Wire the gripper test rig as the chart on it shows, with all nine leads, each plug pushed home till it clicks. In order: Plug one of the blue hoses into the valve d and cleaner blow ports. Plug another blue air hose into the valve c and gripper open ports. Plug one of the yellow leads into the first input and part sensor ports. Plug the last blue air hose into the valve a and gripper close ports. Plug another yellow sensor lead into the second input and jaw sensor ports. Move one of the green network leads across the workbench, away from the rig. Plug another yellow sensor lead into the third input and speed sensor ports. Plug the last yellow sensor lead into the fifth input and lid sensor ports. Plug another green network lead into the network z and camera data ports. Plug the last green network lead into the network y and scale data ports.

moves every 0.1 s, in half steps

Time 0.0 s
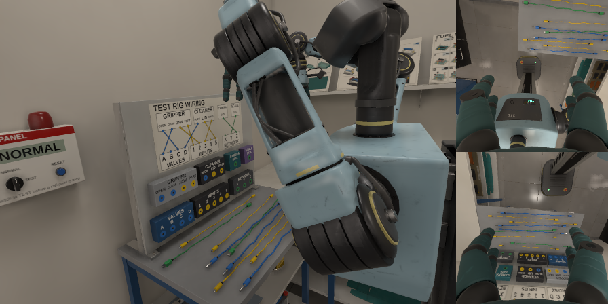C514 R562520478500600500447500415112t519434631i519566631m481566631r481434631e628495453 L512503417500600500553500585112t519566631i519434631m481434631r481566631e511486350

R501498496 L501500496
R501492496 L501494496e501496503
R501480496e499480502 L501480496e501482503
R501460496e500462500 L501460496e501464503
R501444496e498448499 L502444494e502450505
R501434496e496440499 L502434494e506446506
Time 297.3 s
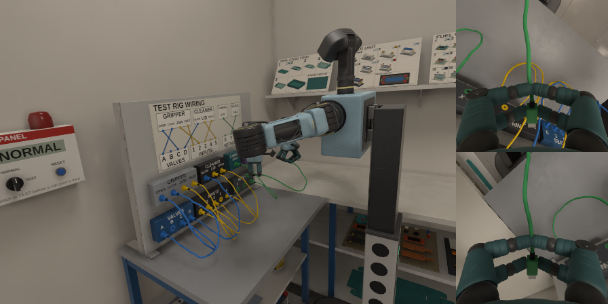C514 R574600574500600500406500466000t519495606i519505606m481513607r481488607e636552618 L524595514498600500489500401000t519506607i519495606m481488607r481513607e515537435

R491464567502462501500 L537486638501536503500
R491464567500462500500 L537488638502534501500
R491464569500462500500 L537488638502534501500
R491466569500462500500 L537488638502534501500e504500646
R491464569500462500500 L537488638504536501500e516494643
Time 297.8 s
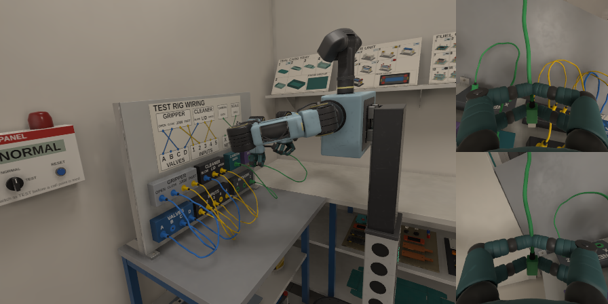C514 R572593588500600500418500442000t519495606i519505606m481513607r481488607e640547621 L530592542498600500465499406000t519506607i519495606m481488607r481513607e510540465

R491464567500464500500 L535486637504536501500
R491464569502464501500 L533488636504534501500
R490464566502464501500 L533490636503534503500
R492468561502466501500 L530512621503530503500m500519484
R492474546502472501500 L524550595504524506500
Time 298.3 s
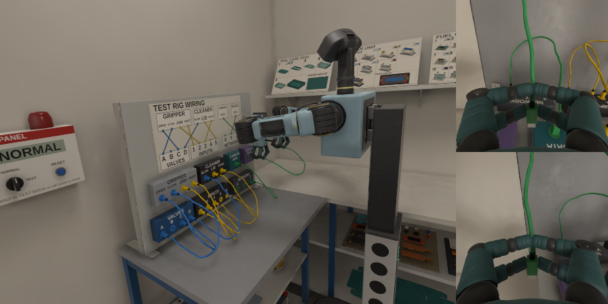C514 R570586601500600500435500424000t519495606i519505606m481513607r481488607e643542622 L536592569497600501445499417000t519506607i519495606m481488607r481513607e517538492

R496482530502482501500 L514590562506516506500
L506620532510508508500
L499636508510502508500e518554504
L497642497510500508500
L491640495510498508500
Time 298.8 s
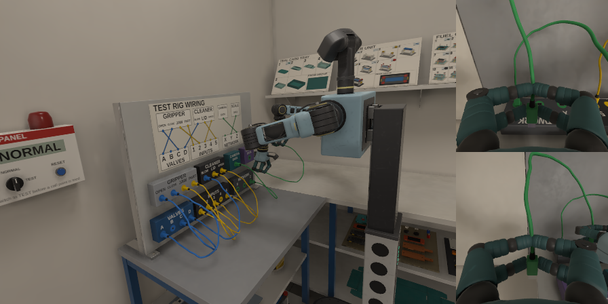C514 R569584604500600500440500420000t519495606i519505606m481513607r481488607e643541622 L538613575493600505441500419000t519506607i519495606m481488607r481513607e523547499

L485634495508500507500
L470614494506500506500
L454584492
L444554495
R499498496 L444534502
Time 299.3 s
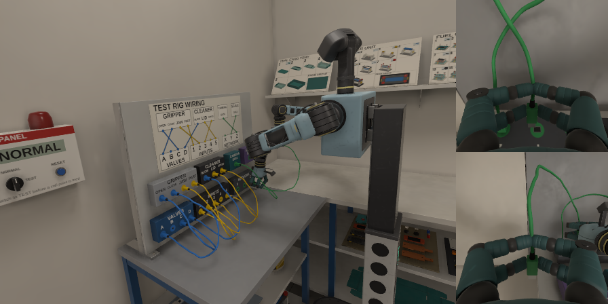C514 R569585604500600500440500420000t519495606i519505606m481513607r481488607e643541622 L531634576490599508441500419000t519506607i519495606m481488607r481513607e527556499

L458518506
L475510506
hold
hold
hold
hold
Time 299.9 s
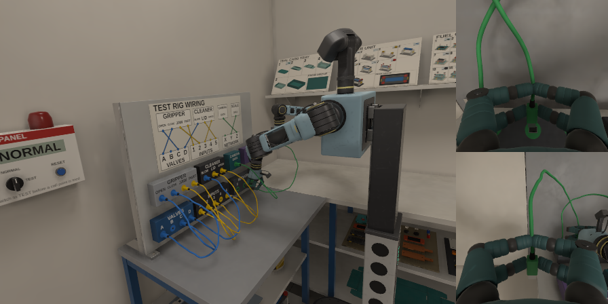C514 R569585604500600500440500420000t519495606i519505606m481513607r481488607e643541622 L526636577489599508441500419000t519506607i519495606m481488607r481513607e528557500

hold
hold
R499498496 L500498494
hold
hold
L500498494
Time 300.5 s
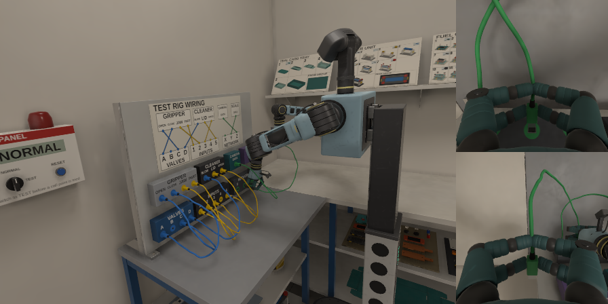C514 R569584604500600500440500420000t519495606i519505606m481513607r481488607e643541622 L526636576489599508441500419000t519506607i519495606m481488607r481513607e528557499

R499498496
hold
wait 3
L496500501
L492500504
L490500505
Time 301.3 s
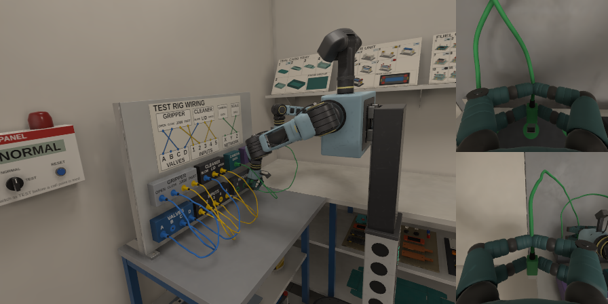C514 R569584604500600500440500420000t519495606i519505606m481513607r481488607e643541622 L526636576489599508441500419000t519506607i519495606m481488607r481513607e528557499

L491500507
L489500507
L489500507
L490500505
L492500504
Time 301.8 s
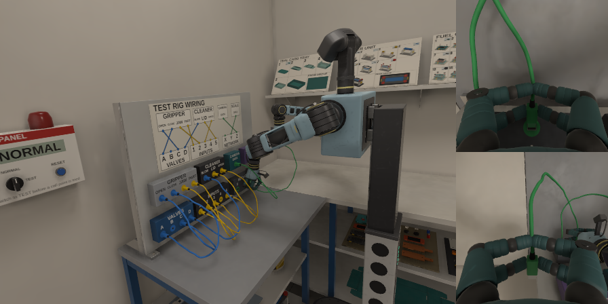C514 R569584604500600500440500420000t519495606i519505606m481513607r481488607e643541622 L523637578489599508441500419000t519506607i519495606m481488607r481513607e529557501

L493500502
L493498502
L493496502
L493494502
L493494502
